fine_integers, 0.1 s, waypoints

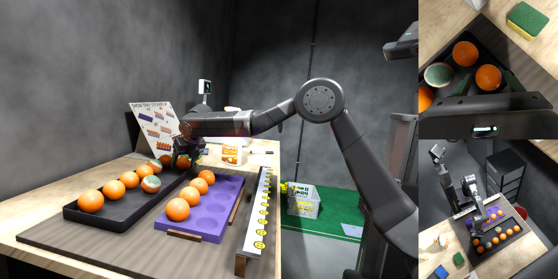R -126 -717 52, -29 -41 -86, -82 57 0, 74. Base. Camera 628 -317 319, -91 -36 -19, -37 93 5
-12641,-71669,5242,12238,-23521,3322,7410,0,0,0

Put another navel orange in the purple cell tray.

-12606,-71699,5310,12189,-23595,3312,5261,-15,-5,1
